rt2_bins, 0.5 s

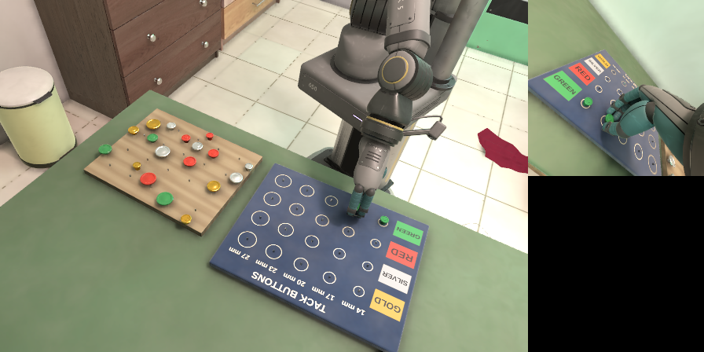R 451 304 32, 3 1 -100, 93 36 3, 13, tips 13 25 105, 21 52 106, 6 51 105. Base. Camera 863 470 553, -48 -45 -75, -74 66 7

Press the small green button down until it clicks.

0 140 131 136 128 128 128 165 128 123 128 128 134 128 128 134 128 128 128 128
